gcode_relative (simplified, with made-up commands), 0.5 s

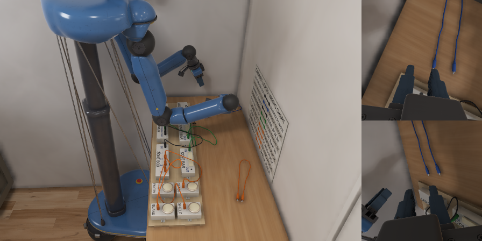R 484 -205 183, 24 76 -61, -20 -57 -80, 25. L 484 42 190, 38 7 -92, -8 -99 -11, 25. Base. Camera -217 -1331 1059, 31 74 -60, 92 -38 1

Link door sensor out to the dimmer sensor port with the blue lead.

T2 G91 G1 X19.2 Y-17.4 Z-48.3 A-5.9 B13.3 C-2.2 S25.5
